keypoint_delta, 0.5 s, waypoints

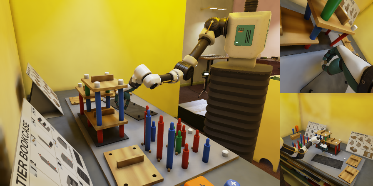R -90 380 963, -1 100 0, -96 -1 28, 12, tips 15 33 124, 24 61 125, 6 59 125, -10 43 56, -22 42 51. Base. Camera 450, 0 30 96, 100 -1 0

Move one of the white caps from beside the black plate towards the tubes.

R594512392486501499509501492t503524490i498487495m500489494r500500500l500500500 B500500500
